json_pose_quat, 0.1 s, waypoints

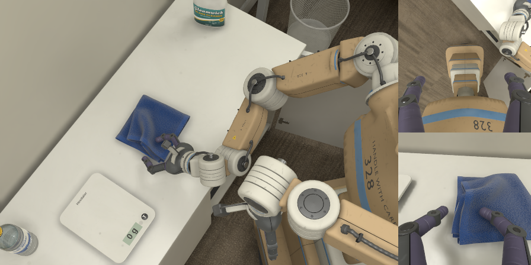R 567 -314 765, 61 -56 -56, -68 -73 -1, 51, tips 0 -35 145, 0 32 146. L 362 -8 1111, -7 0 -100, 0 -100 0, 126, tips 0 75 146, 0 -74 147. Camera 490 146 1996, -5 -37 -93, -98 20 -3
{"right": {"position": [0.567, -0.314, 0.765], "rotation": [0.169, 0.820, -0.326, 0.438], "gripper": 0.051, "thumb": [0.000, -0.035, 0.145], "index": [0.000, 0.032, 0.146]}, "left": {"position": [0.362, -0.008, 1.111], "rotation": [0.001, -0.999, 0.000, 0.035], "gripper": 0.126, "thumb": [0.000, 0.075, 0.146], "index": [0.000, -0.074, 0.147]}}

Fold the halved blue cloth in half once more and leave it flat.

{"right": {"position": [0.568, -0.314, 0.765], "rotation": [0.173, 0.819, -0.323, 0.443], "gripper": 0.045, "thumb": [0.000, -0.031, 0.146], "index": [0.000, 0.030, 0.146]}, "left": {"rotation": [-0.001, -0.999, 0.000, 0.033]}}
